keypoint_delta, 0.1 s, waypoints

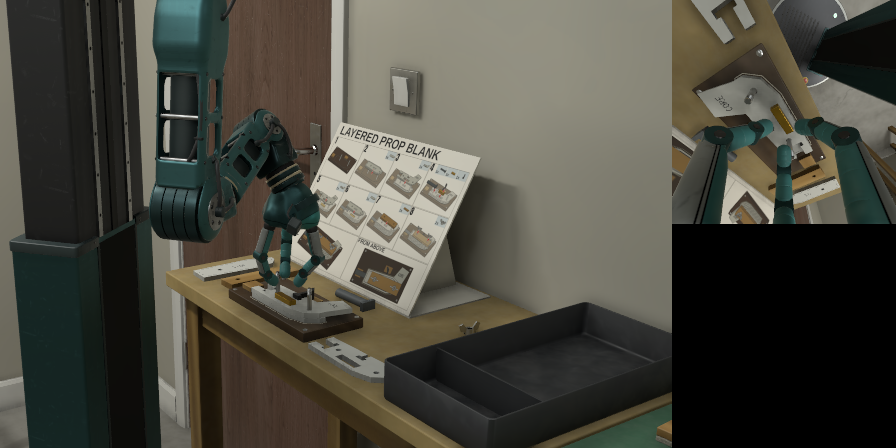R -79 525 1529, -8 99 6, -90 -10 41, 31, tips 0 -24 152, 20 12 153, -21 12 153. Base. Camera 607, 0 27 96, 100 -1 0

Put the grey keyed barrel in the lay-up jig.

R500497500496499502504500498t500500500i501501500m500499499 B499500500
